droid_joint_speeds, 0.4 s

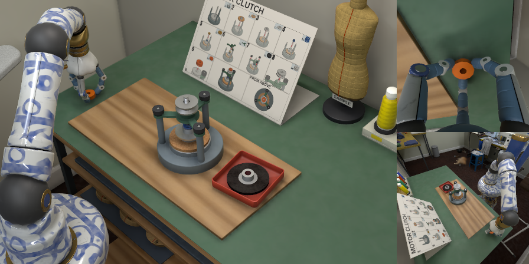R joints -35 48 15 70 -12 63 7, 481 395 817, 0 0 -100, 73 68 0, 34, tips 0 -25 146, 22 13 147, -22 13 146. Torso joints 426. Base. Camera -227 -881 1872, 50 56 -66, 71 -70 -5

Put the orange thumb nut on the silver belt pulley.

[0.01, -0.02, 0.01, -0.02, 0.00, 0.04, -0.04, 0.87, 0.000, 0.005, -0.001, -0.005, -0.003, -0.002, 0.005, -0.003, -0.002, 0.000, 0.000, 0.000, 0.000]
